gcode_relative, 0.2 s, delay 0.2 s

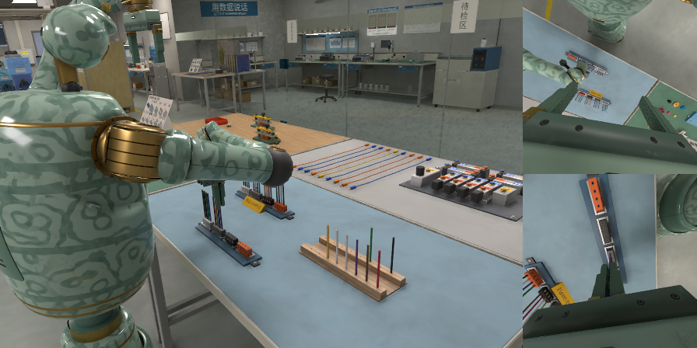R 417 -41 935, 1 0 -100, -97 24 -1, 4. L 333 103 1369, 0 0 -100, 0 100 0, 110. Base. Camera -286 -863 1405, 70 63 -34, 66 -75 -6

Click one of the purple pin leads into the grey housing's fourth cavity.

T1 G91 G1 X-0.8 Y-0.4 Z-2.3 A0.0 B0.0 C0.0 S0.0
